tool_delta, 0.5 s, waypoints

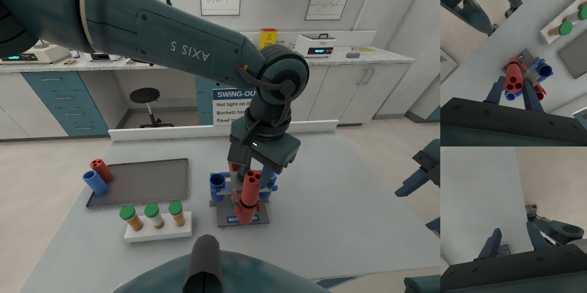R 369 288 153, 0 100 0, 8 0 -100, 53. L 72 283 222, 0 100 1, -67 0 74, 38. Base. Camera 521, 0 67 74, 100 0 0

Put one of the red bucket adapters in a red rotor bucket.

R501499500500500501500 L502501512500500500494 B499500501
